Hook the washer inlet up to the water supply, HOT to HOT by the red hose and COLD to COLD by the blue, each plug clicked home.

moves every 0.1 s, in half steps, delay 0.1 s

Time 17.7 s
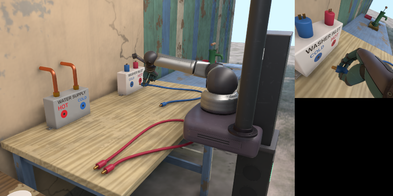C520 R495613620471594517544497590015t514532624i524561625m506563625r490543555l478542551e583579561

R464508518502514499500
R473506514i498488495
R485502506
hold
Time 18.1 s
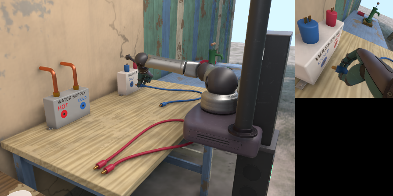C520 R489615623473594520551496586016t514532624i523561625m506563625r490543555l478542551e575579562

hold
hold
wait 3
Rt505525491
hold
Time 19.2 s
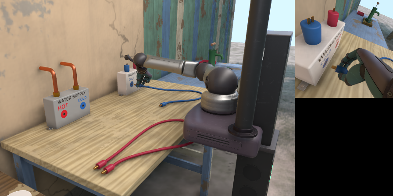C520 R488615624473594521553496584016t515531624i524561625m506563625r490543555l478542551e573578563

R481498511500512500500e463474504
R483498510501508502500e470486502
R484498509e474494501
R486498508e477492502
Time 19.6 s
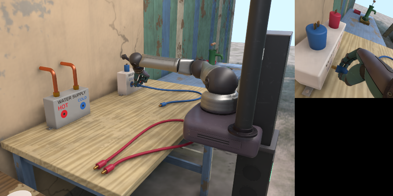C520 R485615627474594523558496581016t515531624i524561625m506563625r490543555l478542551e568575563

R486498508e478496501
hold
hold
Rt506529488i497486495m499485493
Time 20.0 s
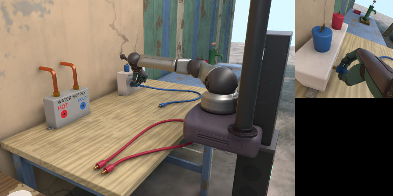C520 R483615628474594523558496581016t514531624i524561625m506563625r490543555l478542551e566574563

Rt507532485i497484494m499483492
Rt507536483i497482493m499481491
R497496500
R494496499t507535483
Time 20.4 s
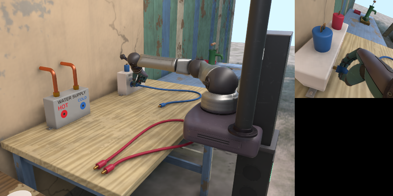C520 R483615628474594523558496581015t514532624i523561625m507563625r490543555l478542551e566574563

R490496502
R487496502
R484496502
R486496500
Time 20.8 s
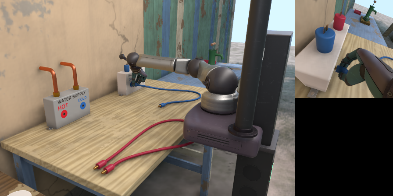C520 R482615628474594523558496581015t514532624i523562625m507563625r490543555l478542551e564574563

R482496503
R480496502
R478496503
R478496503
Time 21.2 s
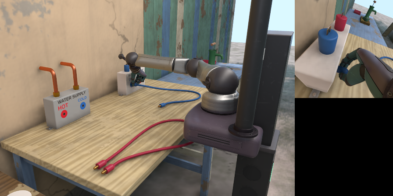C520 R480615629475594523559496581015t513533624i523562625m507563625r490543555l478542551e562573563

R478494503
R476494505t507535483i498482493m498482491
R475494506501498502500
R480496502
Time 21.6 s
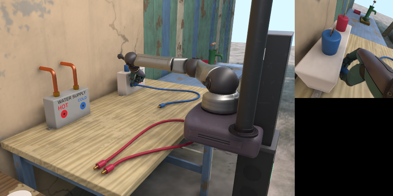C520 R479614630475594523559496580015t509533623i522562625m506564625r490543555l478542551e560573562

R486496498
R489498495
hold
hold
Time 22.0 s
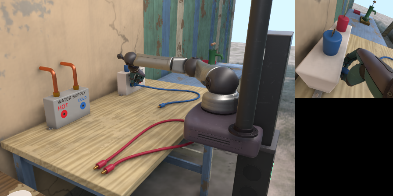C520 R479614630475594523560496580015t508533623i522562625m505564625r490543555l478542551e560573563

R488496496
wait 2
R497498495
R505498494
hold
Re503508500
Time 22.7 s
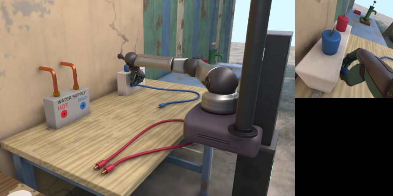C520 R479615630474594523559496581015t510533623i523562625m506564625r490543555l478542551e561573563

hold
R501496494t508534484
hold
hold
Rt506526489i499486495m500486494
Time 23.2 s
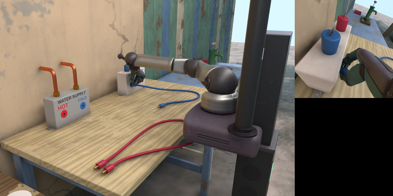C520 R480614629474594523559496581015t510533623i524562625m506564625r490543555l478542551e562574563

R502498496t502509497i500495498m500495498
Rt500499500i500501500m500501500
Rt500497500i499503500m499503500
Rt500495500i499505500m499505500
Rt502493500i500506500m500505499r500498504l500498504
Rt504495501m500503500r500499503l500499503
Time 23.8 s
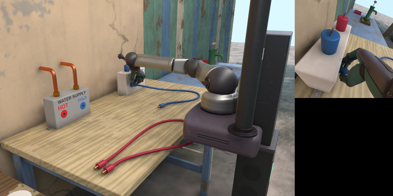C520 R480614629474594523558496581024t510529623i523566625m506568626r490543555l478542551e562574563

R502498499i501501500m501500500r500498507l501498506
Rt503500501r500499504l501500503
Rl500500503
R500496497m500499500r500500502l500500502
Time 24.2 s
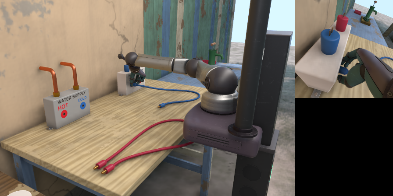C520 R480614629474594523558496581029t514525624i524568625m507569625r490541562l478540557e562574563

R500494497r500500502
R500492497r500500502
Rr500500502l500500501
Rr500500502
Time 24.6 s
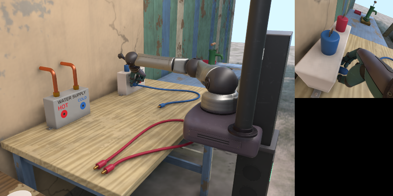C520 R480614629474594523558496581028t515525625i524568625m506568625r490541564l478540558e562573563

R502496499
Rl501499501
hold
R502496496
R509484491
R518468485
R535446473500496500500
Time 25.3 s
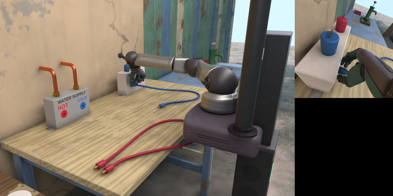C520 R481612629474594523559496581028t515525625i524568625m506568625r490540566l479539560e564572563

R550434460500490500500e567478502
R570434446500476500500e607484496
R580444436500462500500e628490488
R585466433499448498500e645502476
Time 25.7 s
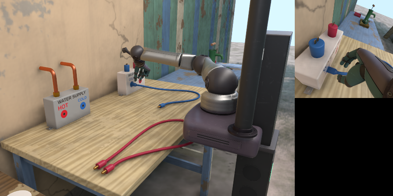C520 R489602622472594521551496586028t515525625i524568625m506568625r490540566l479539560e580569563

R582488435499440498500e650522463
R575506437499436498500e643534453
R571512440498434501500e636538443
R569516442498434501500e624538437
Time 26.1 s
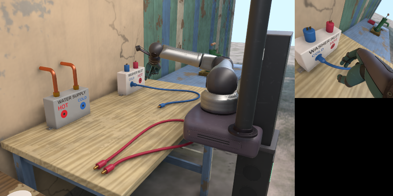C520 R503600611468594510519496598028t515525625i524568625m506568625r490540566l479539560e604573556

R569516442500434500500e611542432
R567518443500436500500
R567518443500436500500
R566518444498436501500e577540429
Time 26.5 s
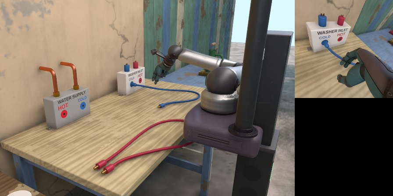C520 R515603601466594496480497598028t515525625i524568625m506568625r490540566l479539560e623580544

R566516444500436500500e562546432
R562514446500438500500
R558514450500442500500
R547514459500452500500
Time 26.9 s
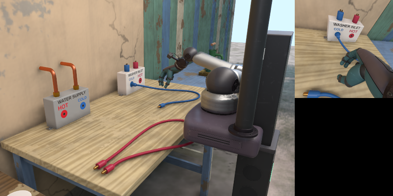C520 R527606592470594484445497584028t515525625i524568625m506568625r490540566l479539560e633587533

R535510470500464500500
R519506482500478500500
hold
hold
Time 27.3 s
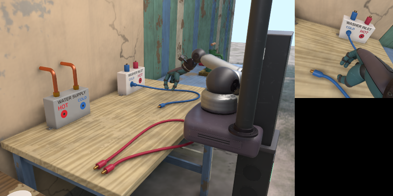C520 R533608587473594479430496571028t515525625i524568625m506568625r490540566l479539560e635589530

hold
R499498498
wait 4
R499500498
hold
hold
R492508489e499512498
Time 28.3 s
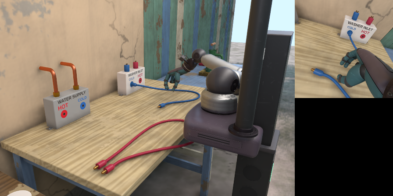C520 R533608587474594478429497571028t515525625i524568625m506568625r490540566l479539560e635589530

R484520477e499516496
R471536459e499526491
R464546449500502500500e499528488
R462550446e498530487
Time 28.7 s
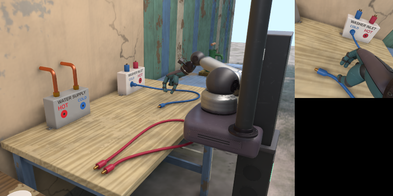C520 R529613581474594478429497571028t515525625i524568625m506568625r490540566l479539560e635593529

R467546453e498526490
R473538462e497522492
R479532473
R483528480
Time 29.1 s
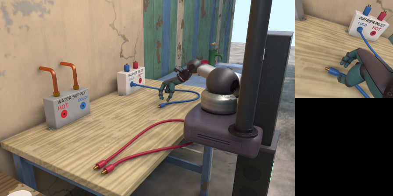C520 R524621574474594478430497571028t515525625i524568625m506568625r490540566l479539560e634597527

R486528483
R487528485
R491528487
hold
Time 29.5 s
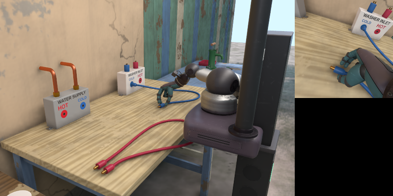C520 R522626572474594478430497571028t515525625i524568625m506568625r490540566l479539560e634599527

R497508495
R499502498
hold
hold
hold
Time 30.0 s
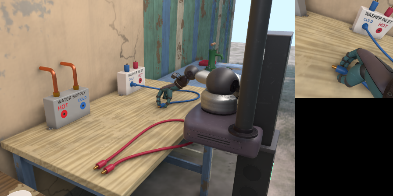C520 R522627572473594478430497571028t515525625i524568625m507568625r490540566l479539560e634599526

hold
hold
R500500500
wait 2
Rt500506500i500496500m500495500
hold
Ri500495500m500495500
Rt500505500i500495500m500495500
Rt500500499i500495500m500499500
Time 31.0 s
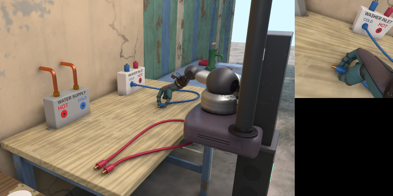C520 R522627572473594478430496571020t515530625i524564625m507564626r490540566l479539560e634599526

R500502497t501508497i499497499m499496498
Rt502523491i498491496m499490495r500500498l500500498
Rt504536484i497485494m499484492r500500497
Rt505538483i497482493m499482492l501500497
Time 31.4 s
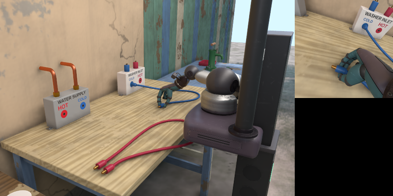C520 R522627572473594478430496571016t515532624i524563625m506563625r490540565l479539559e634599526

Rt504533485i498484494m499484493r500500497l501501497
Rt503527489i498487495m499486494r500500497
Rt504530487i498485495m499484493l500500498
Rt504534484i497483493m499482492r500500497l500500498
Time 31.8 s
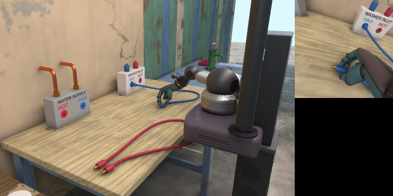C520 R522627572473594478430496571015t515533624i524563625m506563625r490540561l479539555e634599526

Rt505535483i497482493m499482491l500500498
R497490500r500500497l500501498e497502502
R494474499l500501498e497492510
R484456502500502500500t504532485i498483494m499483492r499501498l500501498e490482524
R468446500t503525490i499487495m499487494e482470540
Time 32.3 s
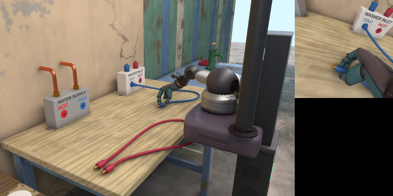C520 R521625572473594478430497571015t515533624i523563625m506563625r491540558l479540552e633598528

R445444502500504500500l500501499e467464557
R419446503500504500500t502525490r500501499e447462574
R396452498500508500500e426460586
R377454489500514500500e406458593
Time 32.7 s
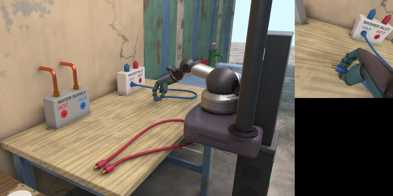C520 R511615572473594479431497573016t515533624i524563625m505563625r490541557l478541551e625592539

R370458472501520502500i498487496r500502499e394456589
R371464449501528502500e387460582
R378474427501536502500e374466574
R383482411501542502500e355468568
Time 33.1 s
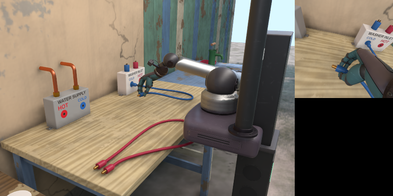C520 R489609567471594482441497581016t515533624i524563625m505563625r490543556l478542551e605585554

R390488399501546502500t503529488i498485495m500485494e337466561
R397492392501548502500t504532485i497483493m500483492e315470547
R400496387500550500500t504535483i497482493m500482491e297470531
R400498387500552500500e283440511
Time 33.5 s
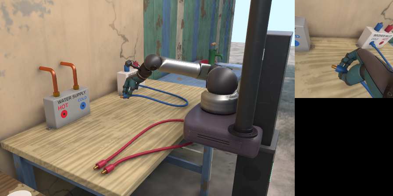C520 R470607550467594491465497594015t514533624i523563625m506563625r490543556l478542551e575580562

R401502391500556500500e279404489
R402504400501562502500e280382459
R408508418501566502500e300394438
R418512443500568500500e327418424
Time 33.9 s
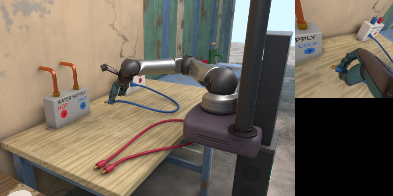C520 R453608532466594503498497600015t514533624i523562625m507563625r490543556l478542551e538563557

R432516470500566500500e363438423
R445520495500564500500e393452428
R454520511501556502500t505529488i498486495m498484493e419464437
R457518518500544503500t506528488e439472448
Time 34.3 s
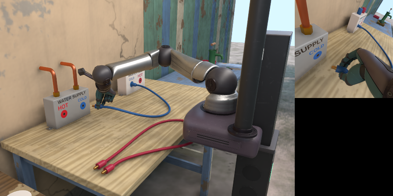C520 R442612527470594516537496593015t513533624i523562625m508564625r490543556l478542551e517553544

R461514520498528501500t506527489i498488495m498485493e454472456
R465510523498516501500t506525490i498488496e465474464
R472506520500508500500t506527489e476480473
Rt505526490e487490485
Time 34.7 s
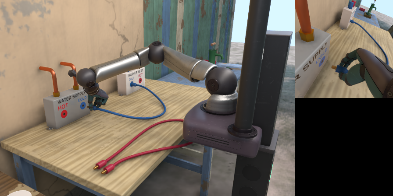C520 R434614531473594520552497585016t514533624i523562625m506564625r490543556l478542551e511549537

Rt505525490
hold
R503498500t506529488i498486495m499484493
Rt506532486i498484494m499482492
Rt507535483i497482493m499481491
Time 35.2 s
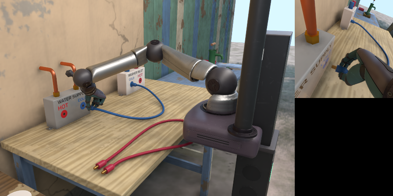C520 R433615532473594521553496585016t514533624i523562625m506564625r490543556l478542551e510548537

Ri497482493m499481490
R504498502
hold
hold
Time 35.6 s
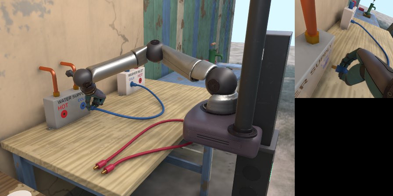C520 R433615532473594521553496585015t514533624i523562625m507563625r490543556l478542551e510548537

hold
hold
R495498503500504500500
R489498508500508500500e486492483
R483498510500510500500e482490478
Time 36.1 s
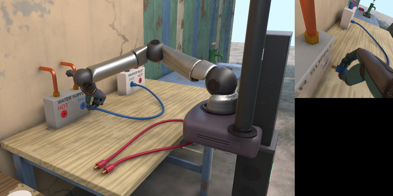C520 R433615532473594521554496584015t514533624i523562625m507563625r490543556l478542551e509548536

R483496510501508502500t506532485i498484493m499482491e481486477
R484498509t506529488i498485495m499484493
R487498509t505525491i499488496m498486494
R490498510
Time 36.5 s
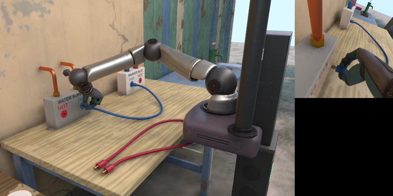C520 R429615534474594523557496582015t514533624i523562625m507563625r490543556l478542551e507546533

R489498508t506528488i498486494m498484492
Rt506532485i497484493m500482491
Rt506531486i497485494m500483492
Rt505527489i498487495m500485493
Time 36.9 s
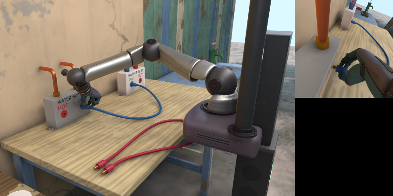C520 R427615535474594523557496582015t514533624i523562625m506563625r490543556l478542551e506546532

Rt506530487i498485495m499483493
R501498502t507534484i498483494m499482491
Rt507535483i497482493m499481491
R498498504i497482493
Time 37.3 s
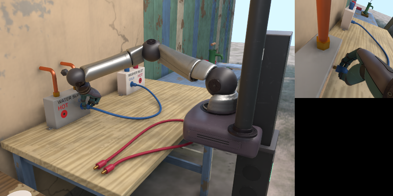C520 R427615535474594523557496582015t514533624i524562625m506563625r490543556l478542551e506546532

R493498505
R490496507
R490496507
R490496507
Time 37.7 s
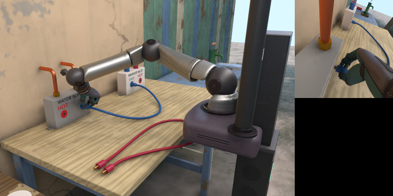C520 R426615536474594523557496582015t514533624i523562625m506564625r490543556l478542551e505547531

R487498506
R486498508
R486498508
R486496508
